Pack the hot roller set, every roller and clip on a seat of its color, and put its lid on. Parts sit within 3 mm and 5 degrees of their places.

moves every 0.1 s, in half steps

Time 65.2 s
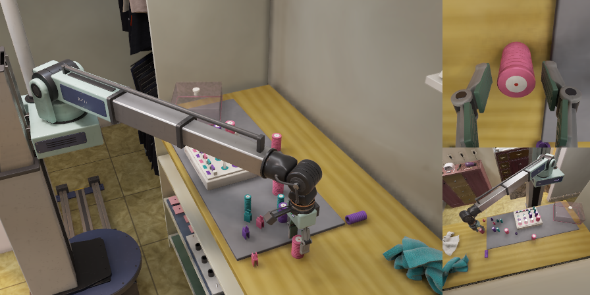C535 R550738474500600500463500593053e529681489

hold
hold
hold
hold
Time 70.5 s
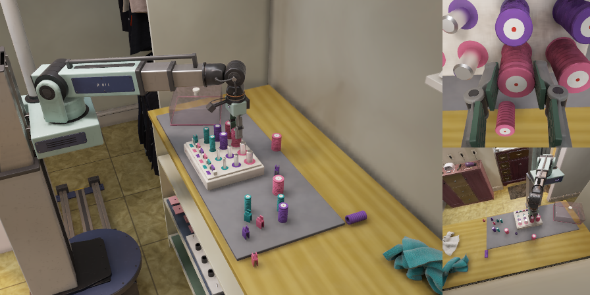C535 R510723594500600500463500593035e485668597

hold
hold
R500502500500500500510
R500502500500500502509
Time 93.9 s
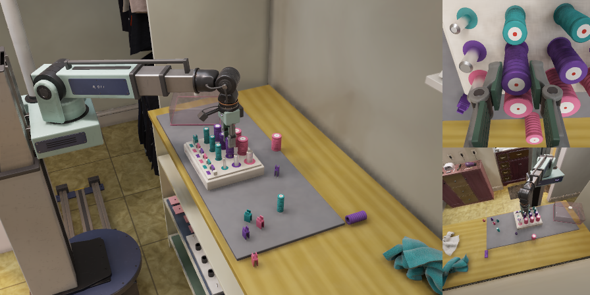C535 R503721576500600500463500593027e479666582

R498530500
R500516500
hold
hold
hold
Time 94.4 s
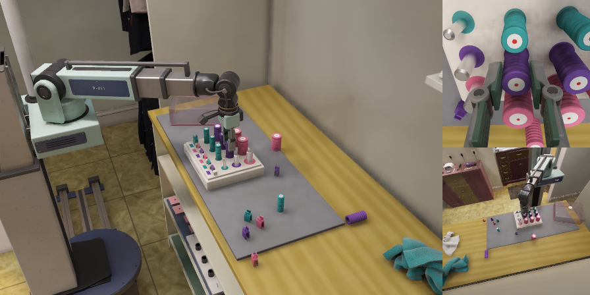C535 R503724576500600500462500593027e479669582

hold
R500502500500500500510
R500502500500500500509
hold
hold
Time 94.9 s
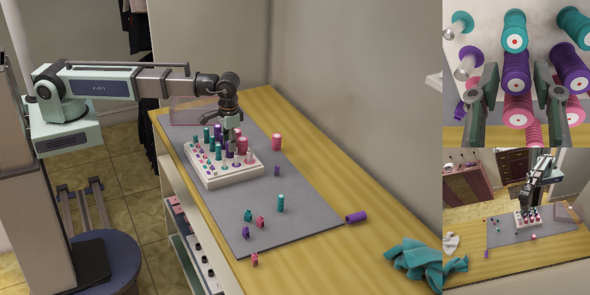C535 R503724576500600500462500593037e479669582

R500490500
R500472500
R500444494500502500500
R503418484500506500500
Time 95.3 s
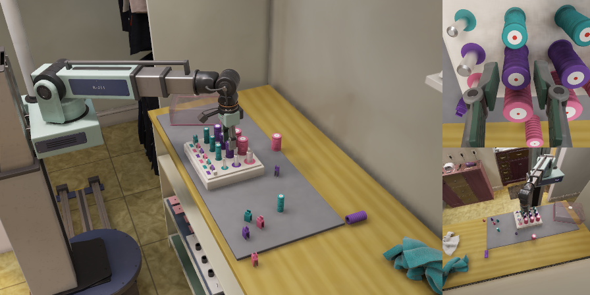C535 R503722576500600500462500593037e479666582

R508422458500516500500
R514458421500530500500
R517496389500542502500
R520522369500548502500
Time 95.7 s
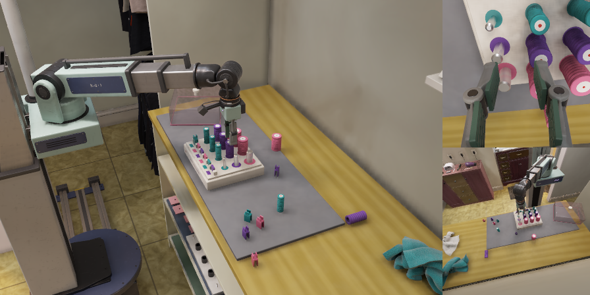C535 R505712566500600500475500597036e482658573

R522530363500550500500
R522534361498552500500
R520534361498552500493
R520534361498552500500
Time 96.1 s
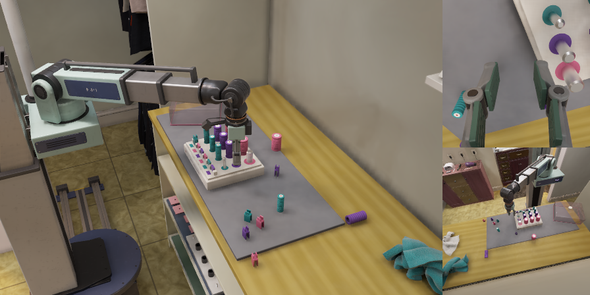C535 R509717544500600500503500600036e487663554

R520534361500552500500
R520534361500552500500
R520532363500550500500
R520532367498548500500
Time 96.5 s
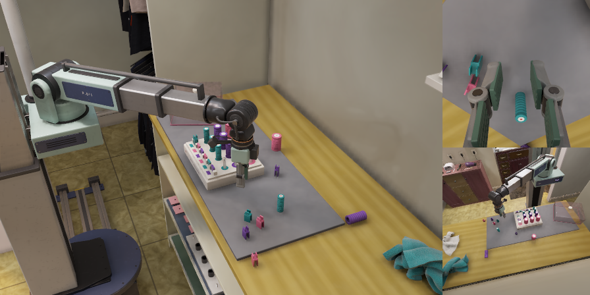C535 R513722522499600501532500595029e492667534

R517536389498540500500
R512540420498528500500
R506536454498516500500
R503524480
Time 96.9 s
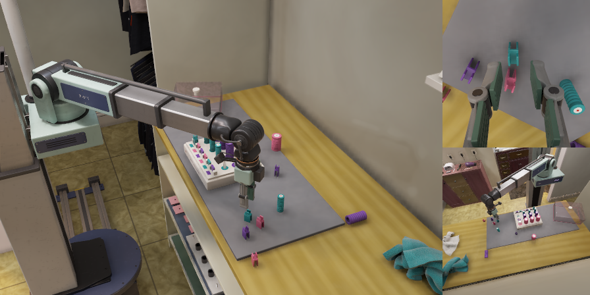C535 R516728507500600500548500587029e495672521

R502512494500504500500
R500504498
hold
hold
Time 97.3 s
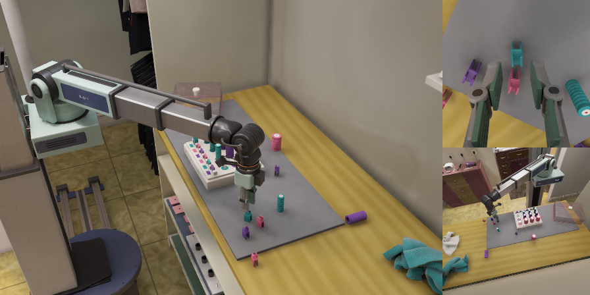C535 R516730506500600500550500587029e495673520

R500512500500496500500
R502524500500494500500
R502538500500492500500
R502542500
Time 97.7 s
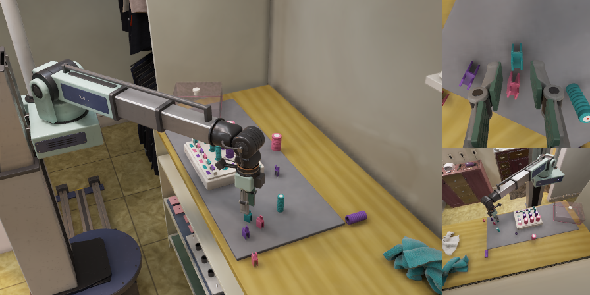C535 R516733506499600500548500588029e495676520

R500544500
R500540500
R500528500
hold
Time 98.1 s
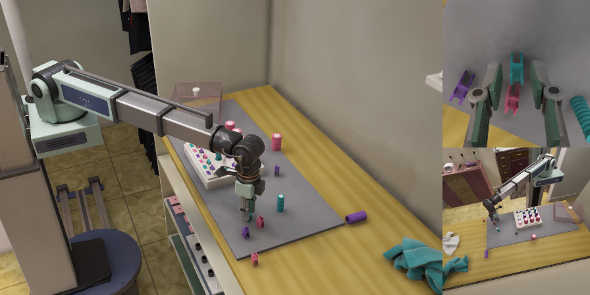C535 R516739506499600500547500588029e495682520

hold
R500500500500500500478
hold
hold
